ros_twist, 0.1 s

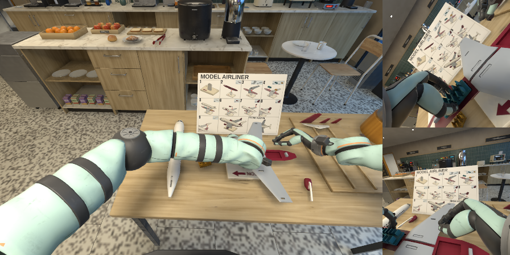R 487 -315 170, 13 76 -64, 98 -17 0, 0, tips 12 35 103, 18 42 106, 4 41 105. L 477 -147 127, 15 10 -98, -99 2 -15, 25, tips 13 -19 104, 18 -56 106, 4 -57 105. Base. Head 0 42. Camera 106 -3 631, 70 0 -71, 0 -100 0

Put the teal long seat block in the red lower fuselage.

right_twist: {linear: {x: 0.000, y: 0.000, z: 0.000}, angular: {x: 0.00, y: 0.00, z: 0.00}}
right_gripper: {position: 0.000}
right_thumb: {thumb_x: 0.000, thumb_y: 0.000, thumb_z: 0.000}
right_index: {index_x: 0.000, index_y: 0.000, index_z: 0.000}
right_middle: {middle_x: 0.000, middle_y: 0.000, middle_z: 0.000}
left_twist: {linear: {x: 0.005, y: -0.012, z: -0.015}, angular: {x: 0.08, y: 0.30, z: 0.00}}
left_gripper: {position: 0.010}
left_thumb: {thumb_x: 0.000, thumb_y: 0.000, thumb_z: 0.000}
left_index: {index_x: 0.000, index_y: 0.000, index_z: 0.000}
left_middle: {middle_x: 0.000, middle_y: 0.000, middle_z: 0.000}
cmd_vel: {linear: {x: 0.000, y: 0.000}, angular: {z: 0.00}}
head: {pan: 0.00, tilt: 0.00}
